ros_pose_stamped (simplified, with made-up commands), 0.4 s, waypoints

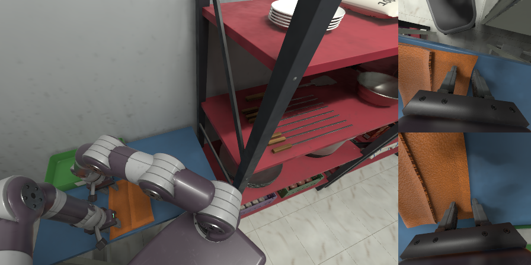R 518 12 834, -3 -7 -100, 39 92 -7, 36. L 364 82 834, -1 -7 -100, 40 91 -7, 37. Base. Camera -4 -53 1623, 46 -46 -76, -71 -71 0
right_pose: {position: {x: 0.5180, y: 0.0118, z: 0.8340}, orientation: {x: -0.200, y: -0.979, z: 0.035, w: 0.008}}
right_gripper: {position: 0.0360}
left_pose: {position: {x: 0.3642, y: 0.0818, z: 0.8340}, orientation: {x: 0.204, y: 0.978, z: -0.034, w: 0.001}}
left_gripper: {position: 0.0370}
base: {forward: 0.0000, left: 0.0000, turn_left: 0.000}

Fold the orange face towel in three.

right_pose: {position: {x: 0.5130, y: 0.0008, z: 0.8291}, orientation: {x: -0.200, y: -0.979, z: 0.036, w: 0.010}}
right_gripper: {position: 0.0140}
left_pose: {position: {x: 0.3610, y: 0.0708, z: 0.8292}, orientation: {x: 0.204, y: 0.978, z: -0.036, w: -0.001}}
left_gripper: {position: 0.0139}
base: {forward: 0.0002, left: 0.0000, turn_left: -0.001}
